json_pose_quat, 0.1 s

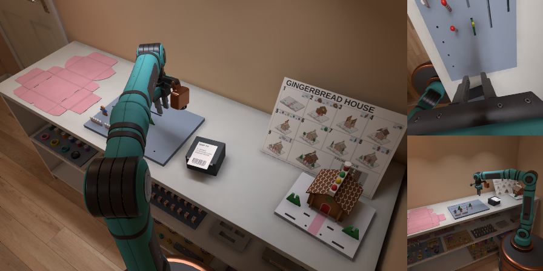R 611 140 169, -1 -4 -100, 95 -32 0, 26. Camera -227 -277 959, 66 21 -72, 25 -97 -5
{"arm": {"position": [0.611, 0.140, 0.169], "rotation": [0.011, 0.813, 0.583, -0.016], "gripper": 0.026}}

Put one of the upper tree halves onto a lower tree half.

{"arm": {"position": [0.653, 0.211, 0.145], "rotation": [0.002, 0.811, 0.585, -0.004]}}
